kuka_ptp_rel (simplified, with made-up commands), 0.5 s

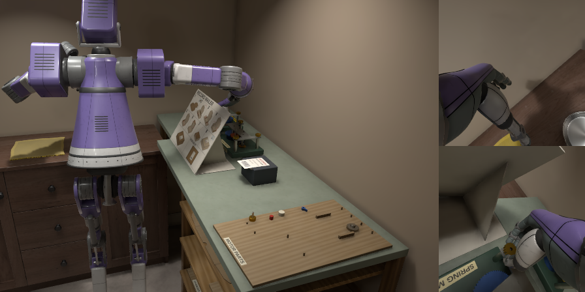R joints 104 105 -112 86 130 -58 -81, 277 -535 108, -1 -1 -100, 71 70 -1, 19, tips 15 30 124, 23 65 125, 7 65 125, -10 42 57. L joints 68 42 -40 117 44 -99 47, 495 175 245, 0 0 -100, -100 0 0, 96, tips 15 12 123, 21 -106 124, 4 -106 125, -13 -107 122. Torso joints 513. Base. Camera -1440 -176 725, 90 -19 -39, -19 -98 4

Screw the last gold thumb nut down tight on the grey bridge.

R: PTP_REL {A1 -0.13, A2 -0.55, A3 0.00, A4 -0.98, A5 0.93, A6 -0.88, A7 -1.52}
R: GRIP(23.2)
R: SET_thumb({thumb_x -2.5, thumb_y -14.6, thumb_z 4.0})
R: SET_index({index_x 1.1, index_y 7.4, index_z 1.9})
R: SET_middle({middle_x 0.3, middle_y 7.5, middle_z 2.5})
R: SET_ring({ring_x 0.0, ring_y -1.1, ring_z 1.3})
L: PTP_REL {A1 0.03, A2 -0.08, A3 -0.06, A4 -0.03, A5 -0.05, A6 -0.04, A7 0.02}
